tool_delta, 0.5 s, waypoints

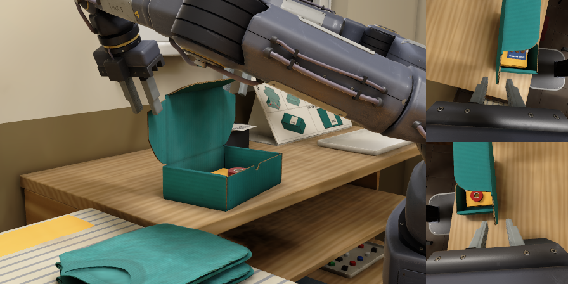R 49 141 1265, -21 90 -38, -85 3 53, 34. L -119 141 997, 26 90 36, 85 -3 -53, 34. Base. Camera 326, 0 20 98, 100 -1 0

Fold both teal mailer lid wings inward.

R501498526498501499466 L499502525502500501466 B500500500
